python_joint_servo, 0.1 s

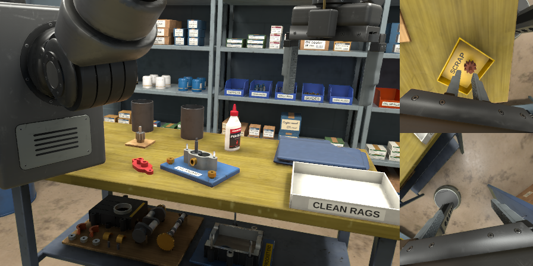R joints 5 134 7 122 -72 43 130, 327 -481 1348, 0 0 -100, 0 -100 0, 110. L joints 114 72 -123 122 -77 1 55, 380 465 1081, 0 0 -100, -99 -12 0, 25. Torso joints 889. Camera -160 -701 1422, 68 67 -28, 71 -71 3
right.servo_j([0.079, 2.347, 0.125, 2.123, -1.258, 0.752, 2.267])
right.gripper.move(0.110)
left.servo_j([1.992, 1.259, -2.152, 2.131, -1.352, 0.015, 0.956])
left.gripper.move(0.025)
torso.move(0.889)

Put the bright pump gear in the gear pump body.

right.servo_j([0.076, 2.348, 0.125, 2.119, -1.257, 0.753, 2.264])
left.servo_j([1.965, 1.138, -2.130, 1.975, -1.327, 0.075, 0.919])
